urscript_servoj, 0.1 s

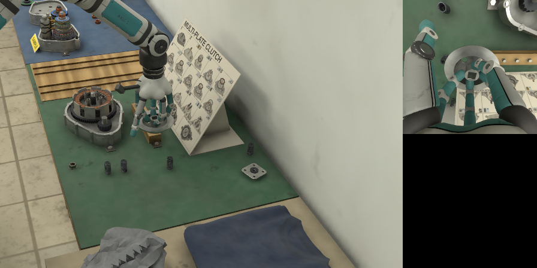R joints -14 42 91 -1 47 -21, 636 141 930, 0 -1 -100, 82 58 0, 81, tips 0 -95 145, 16 -5 149, 15 20 148, -15 21 148, -16 -5 149. Torso joints 724. Base. Camera 200 -1163 1859, 34 74 -58, 92 -38 6
servoj([-0.2425, 0.7339, 1.5800, -0.0100, 0.8227, -0.3633])
rq_move(124)
set_thumb([0.000, -0.095, 0.145])
set_index([0.016, -0.005, 0.149])
set_middle([0.015, 0.020, 0.148])
set_ring([-0.015, 0.021, 0.148])
set_little([-0.016, -0.005, 0.149])
set_torso([0.724])
set_base([0.000, 0.000, 0.0000])

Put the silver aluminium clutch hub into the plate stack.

servoj([-0.3288, 0.6875, 1.6302, -0.0069, 0.8211, -0.3147])
rq_move(148)
set_index([0.007, -0.001, 0.144])
set_middle([0.007, 0.015, 0.144])
set_ring([-0.007, 0.015, 0.144])
set_little([-0.007, -0.001, 0.144])
set_base([0.000, 0.000, 0.0001])
